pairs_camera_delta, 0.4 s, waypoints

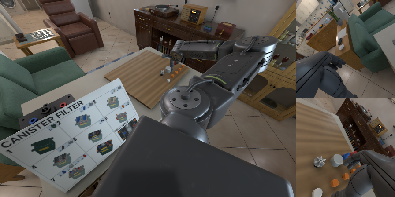R 162 -215 754, 1 63 78, 14 -77 62, 64, tips 13 1 105, 20 78 105, 5 78 105, -8 34 55, -18 32 50. L -523 164 74, 0 62 78, 89 35 -28, 81, tips 13 10 103, 18 -89 104, 3 -90 105, -11 -90 102, -24 -88 86. Base. Head -63 52. Camera 1404, 0 -62 -78

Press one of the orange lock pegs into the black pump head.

R: position x=+31 y=-1 z=+32 rotation rx=+0.5 ry=+4.9 rz=+7.2 grip=+1 thumb thumb_x=+0 thumb_y=-1 thumb_z=+0 index index_x=+0 index_y=+0 index_z=+0 middle middle_x=+0 middle_y=+0 middle_z=+0 ring ring_x=+0 ring_y=+0 ring_z=+0 little little_x=+0 little_y=+0 little_z=-1 | L: position x=+0 y=+0 z=+0 | base forward=+0 left=+0 turn_left=-0.1 | head pan=+0.1 tilt=+0.0
